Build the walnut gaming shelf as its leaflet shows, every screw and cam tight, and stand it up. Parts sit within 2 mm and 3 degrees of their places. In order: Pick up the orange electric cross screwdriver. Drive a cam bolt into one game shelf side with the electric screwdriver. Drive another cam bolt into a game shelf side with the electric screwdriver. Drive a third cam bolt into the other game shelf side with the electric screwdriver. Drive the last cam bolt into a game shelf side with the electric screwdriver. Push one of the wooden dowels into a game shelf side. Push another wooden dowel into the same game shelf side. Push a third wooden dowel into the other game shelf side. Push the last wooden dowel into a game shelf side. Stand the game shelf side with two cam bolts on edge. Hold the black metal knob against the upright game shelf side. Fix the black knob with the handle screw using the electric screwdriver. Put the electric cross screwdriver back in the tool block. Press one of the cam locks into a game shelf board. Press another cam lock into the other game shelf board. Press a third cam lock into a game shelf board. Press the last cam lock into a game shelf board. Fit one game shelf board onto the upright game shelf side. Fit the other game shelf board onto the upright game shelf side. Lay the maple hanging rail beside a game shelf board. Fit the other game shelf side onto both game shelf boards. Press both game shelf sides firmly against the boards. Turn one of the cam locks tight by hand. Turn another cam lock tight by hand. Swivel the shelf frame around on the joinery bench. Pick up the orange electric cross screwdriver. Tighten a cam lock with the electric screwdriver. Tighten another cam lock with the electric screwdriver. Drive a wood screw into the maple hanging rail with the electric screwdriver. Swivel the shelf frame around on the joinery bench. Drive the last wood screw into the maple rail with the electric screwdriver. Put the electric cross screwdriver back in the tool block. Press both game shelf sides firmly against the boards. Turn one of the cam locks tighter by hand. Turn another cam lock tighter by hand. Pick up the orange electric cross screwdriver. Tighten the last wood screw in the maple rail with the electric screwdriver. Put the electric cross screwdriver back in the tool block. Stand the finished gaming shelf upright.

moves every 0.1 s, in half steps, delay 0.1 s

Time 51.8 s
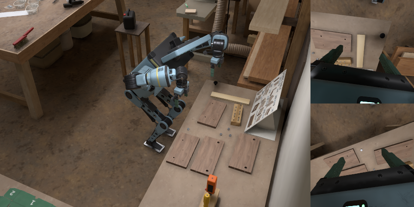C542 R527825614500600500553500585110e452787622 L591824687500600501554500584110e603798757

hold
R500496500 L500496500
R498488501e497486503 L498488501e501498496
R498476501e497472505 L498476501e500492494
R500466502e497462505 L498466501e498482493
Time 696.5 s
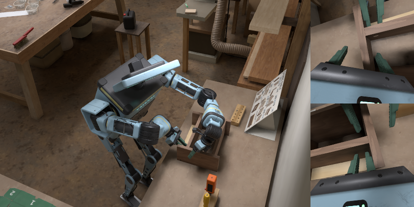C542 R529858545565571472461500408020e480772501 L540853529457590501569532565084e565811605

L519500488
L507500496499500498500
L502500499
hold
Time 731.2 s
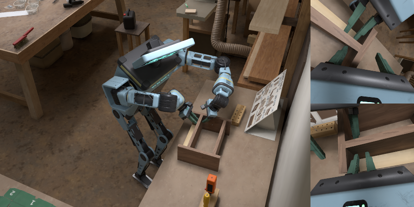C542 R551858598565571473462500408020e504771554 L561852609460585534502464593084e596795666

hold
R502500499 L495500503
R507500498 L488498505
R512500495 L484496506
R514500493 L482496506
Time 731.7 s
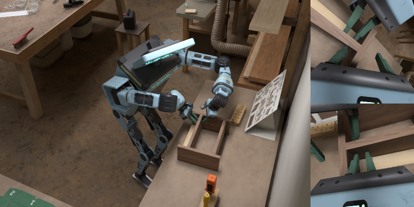C542 R551858598565571473462500407020e504771554 L560852609460586533501464593084e596795666

R521498489 L477498509
R528496486 L473498510
R533494483 L468500513
R538494481 L464504514
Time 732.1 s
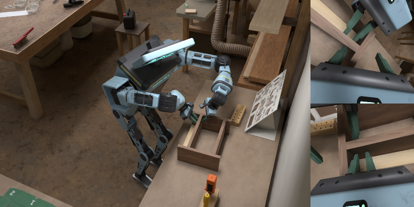C542 R552859598563573475463500407020e504771553 L559851609462588530496466594086e597794668

R540494479 L464504514
R543494478 L462504513
hold
hold
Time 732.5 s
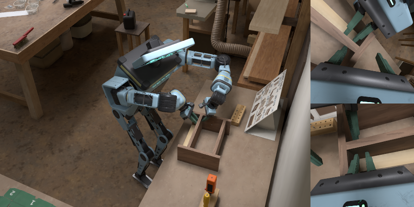C542 R552859598562574475463500407020e504770553 L559851610464589529493466594086e597793669

R543492478 L464504514
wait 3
R543492478 L462506513
L462508513
L461512515
R545492476 L461516515
L461520515
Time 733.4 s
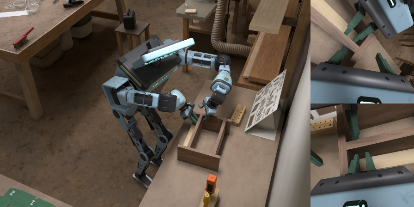C542 R552859598562574475463500407020e504770553 L559851609464589528492467594085e597793669

L461524515
L461528515
L461530517
L461532517
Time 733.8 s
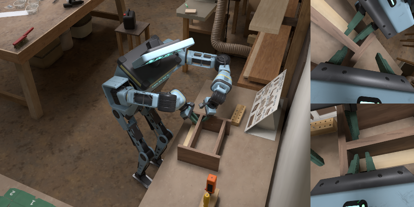C542 R552859598562574475463500407020e504770553 L559851609463589526492469595084e597794670

hold
L459532517
hold
hold
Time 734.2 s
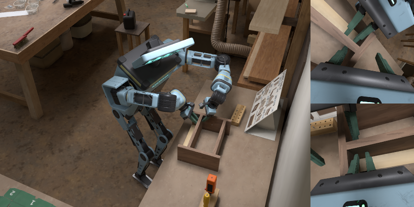C542 R552859598562574475463500407020e504770553 L559852609463589526492470595084e598794670

hold
hold
hold
R541492477 L463528516
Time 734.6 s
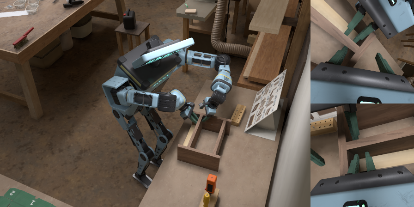C542 R552859598562574475463500407020e504770553 L559852609463589526492470595084e598794670

R536492480 L468526513
R529494483 L473522510
R522494485 L480506507
R515494489 L486494505
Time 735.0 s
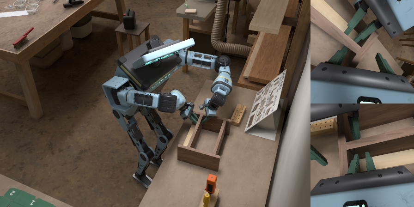C542 R552859598563573475463500407020e504770553 L559854609462588529494467594085e597795669

R508496492 L493492502e496496484
R501498496 L500488500
R496500499 L505484497
R493500502 L503486497
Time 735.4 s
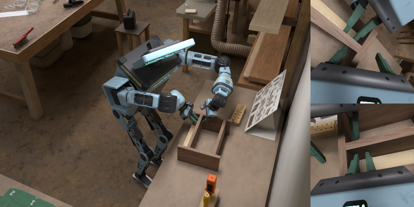C542 R552858598565571473462500408020e504771553 L560852609461586533500464593084e597794666

R493502504 L503496497
hold
L502500500
hold
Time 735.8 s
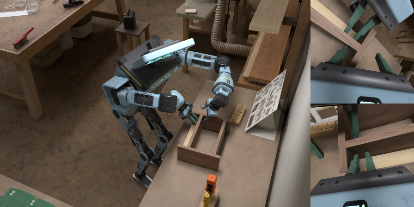C542 R551858598565571473462500408020e504771554 L561851609460585534502464593084e596794666

hold
L510502494499500498500
L523504489498500493500
L537504484496502491500
L546506481495502488500
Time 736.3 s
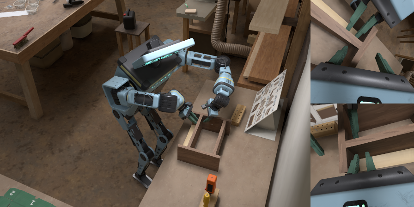C542 R551858598565571473462500408020e504771554 L564851607463587533501465594084e596793665

L549508477493502486500
L544506480495502486500
L532504485496502491500
L521502491498502493500
